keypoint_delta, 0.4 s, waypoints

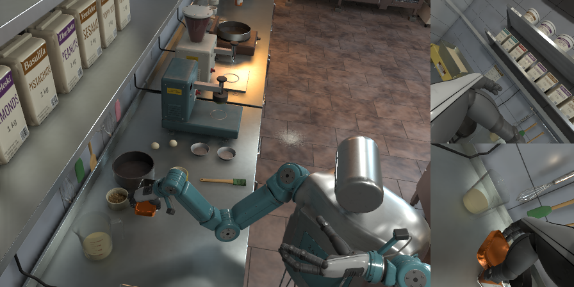R -178 1094 949, -1 95 32, -100 -3 7, 75, tips 15 4 125, 21 94 125, 4 94 125. L 238 664 515, -64 -1 76, 76 -7 64, 96, tips 15 12 123, 21 -106 124, 4 -106 125. Camera 1227, 4 63 77, 100 -7 0

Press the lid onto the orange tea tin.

R507449541464506501493498479t502538495i499475499m500487499 L500500500
